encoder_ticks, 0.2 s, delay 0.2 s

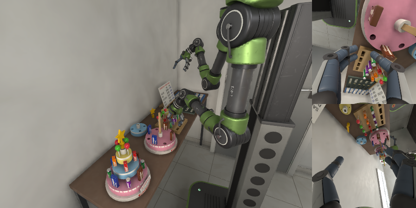R joints 57 16 130 -132 107 19, 409 -439 1262, 31 53 -79, -87 50 0, 100, tips 0 -59 146, 12 58 147, -12 58 147. L joints -51 -9 111 -28 -72 -120, 354 -68 967, 0 -18 -98, 100 6 -1, 29, tips 0 24 146, 12 -23 147, -12 -22 147. Torso joints 785. Base. Camera 172 773 1514, 32 -85 -42, -94 -34 -5
2693,2225,3532,547,3269,2265,100,0,-59,146,12,58,147,-12,58,147,1464,1948,3312,1733,1230,684,29,0,24,146,12,-23,147,-12,-22,147,785,0,0,2048

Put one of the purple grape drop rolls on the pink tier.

2693,2225,3532,547,3270,2265,100,0,-60,146,12,58,147,-12,58,147,1367,2136,3082,1617,1130,985,30,0,24,146,12,-23,147,-12,-22,147,785,0,0,2048
